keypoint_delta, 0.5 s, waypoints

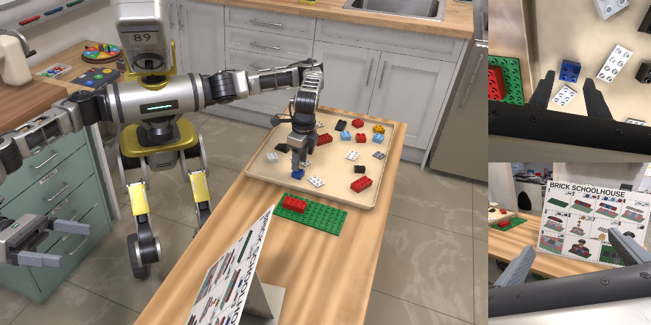R -330 605 519, 99 7 -10, -7 -33 -94, 110. L 174 760 980, 0 100 0, 53 0 85, 44. Base. Camera 818, 0 61 79, 100 -1 0

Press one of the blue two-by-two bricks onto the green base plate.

R500500500 L501535500500500500499500501 B500500500
